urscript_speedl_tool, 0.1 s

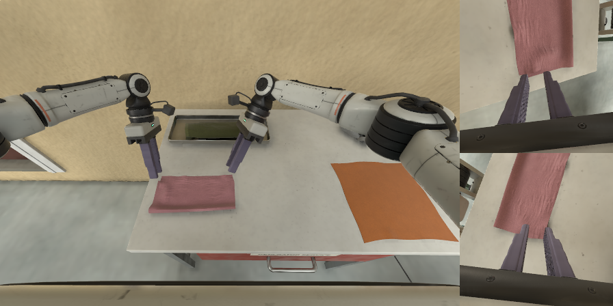R 6 476 320, -39 80 -46, -19 42 89, 26. L -239 482 301, 5 88 -48, 4 -48 -88, 26. Base. Head 0 52. Camera 1331, 0 79 62, 100 0 0

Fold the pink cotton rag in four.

speedl(in_tool([0.011, -0.011, -0.048, -0.27, -0.21, -0.18]), a=5) # right
rq_move(203) # right
speedl(in_tool([-0.008, -0.002, -0.066, 0.29, 0.04, 0.08]), a=5) # left
rq_move(195) # left
set_base([0.000, 0.000, 0.00])
set_head([0.00, 0.00])
